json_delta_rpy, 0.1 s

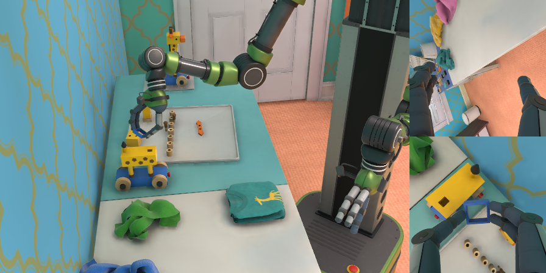R 578 -509 172, 42 -24 -87, 1 -96 27, 35, tips 0 -27 145, 12 26 146, -12 26 146. L 600 221 178, 75 0 -66, -66 0 -75, 126, tips 0 75 145, 12 -74 147, -12 -74 147. Base. Camera 1478 479 1029, -65 -52 -56, -61 79 -4

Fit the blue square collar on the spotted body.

{"right": {"position": {"x": 1.4, "y": 3.3, "z": 0.5}, "rotation": {"roll": 2.1, "pitch": 1.0, "yaw": -3.3}, "grip": 0.16}}
